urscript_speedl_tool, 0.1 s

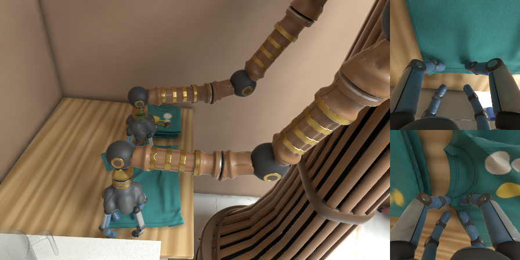R -149 805 854, 0 99 17, -73 12 -68, 37, tips 0 -29 178, 29 0 178, 0 28 178, -29 0 178. L -140 798 448, 2 99 -17, 62 12 77, 72, tips 0 46 179, 45 0 179, 0 -45 179, -46 0 179. Camera 827, 7 63 77, 99 -12 0

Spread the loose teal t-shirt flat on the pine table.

speedl(in_tool([0.003, 0.000, 0.006, 0.00, 0.00, 0.00]), a=5) # right
rq_move(213) # right
set_thumb([0.000, 0.029, -0.014]) # right
set_index([-0.035, 0.000, -0.019]) # right
set_middle([0.001, -0.040, -0.017]) # right
set_ring([0.028, 0.000, -0.017]) # right
speedl(in_tool([-0.003, 0.001, 0.000, 0.00, 0.00, 0.00]), a=5) # left
rq_move(161) # left
set_thumb([0.000, 0.000, 0.000]) # left
set_index([0.000, 0.000, 0.000]) # left
set_middle([0.000, 0.000, 0.000]) # left
set_ring([0.000, 0.000, 0.000]) # left
